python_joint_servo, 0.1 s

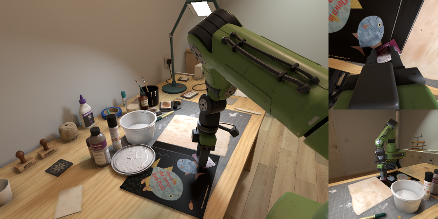R joints 24 66 -35 97 -40 15 -60, 357 -264 19, 10 6 -99, 54 -84 0, 40. Torso joints 223. Camera 155 232 499, 52 -72 -46, -83 -56 -6
arm.servo_j([0.423, 1.149, -0.620, 1.699, -0.695, 0.256, -1.041])
arm.gripper.move(0.040)
torso.move(0.223)

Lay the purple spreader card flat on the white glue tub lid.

arm.servo_j([0.405, 1.138, -0.621, 1.793, -0.676, 0.173, -0.910])
torso.move(0.224)
